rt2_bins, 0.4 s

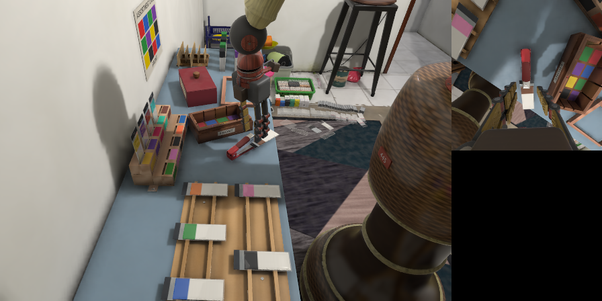R 525 -128 60, -12 -9 -99, 65 -76 -1, 48. Camera 611 536 553, -1 -76 -65, -100 1 0

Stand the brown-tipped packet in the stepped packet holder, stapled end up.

0 128 128 104 123 135 131 162
